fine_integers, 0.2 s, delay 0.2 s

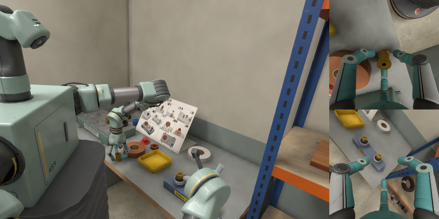R 538 39 1042, 25 78 -57, 95 -30 0, 72, tips 0 -44 147, 38 22 147, -38 22 147. L 163 473 828, 0 0 -100, -63 -78 0, 48, tips 0 32 147, 28 -16 147, -28 -16 147. Base. Camera 366 -471 1486, 4 93 -36, 100 -2 5
53777,3910,104193,-19268,-14079,-10066,7184,0,-4367,14654,3792,2204,14691,-3823,2225,14688,16317,47288,82840,29624,-10416,-49,4787,0,3166,14703,2785,-1608,14694,-2793,-1560,14674,0,0,0

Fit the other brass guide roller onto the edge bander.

53772,3910,104191,-19263,-14072,-10067,7169,0,-4382,14577,3786,2195,14698,-3811,2228,14695,16306,47302,82845,29630,-10415,-50,2083,0,1691,14709,1566,-935,14702,-1577,-899,14680,-12,11,1
